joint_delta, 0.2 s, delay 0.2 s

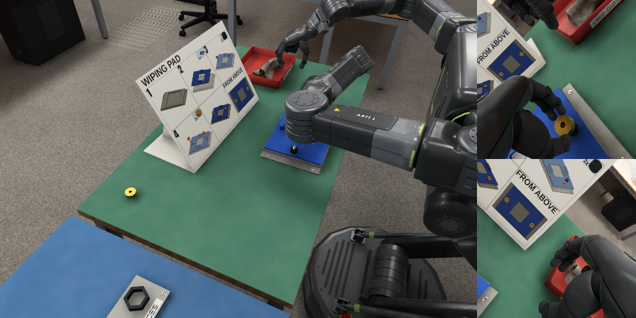R joints 96 65 -85 114 66 -67 46, 513 -268 142, 0 0 -100, 99 14 0, 50, tips 15 14 124, 24 79 125, 7 79 125, -10 41 66, -22 39 59. L joints 86 -9 -92 95 43 -93 94, 401 -182 63, 0 0 -100, -99 17 0, 27, tips 15 -24 124, 24 -65 125, 6 -66 125, -10 -42 56, -22 -41 51. Torso joints 224. Base. Camera 250 753 720, 29 -64 -71, -91 -42 0

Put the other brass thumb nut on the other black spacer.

R490516512462607568287501t500500500i500500500r500500500l500500500 L515643516626513498484532t500516500i500481500m500482500r501503506l500501504 B500500500
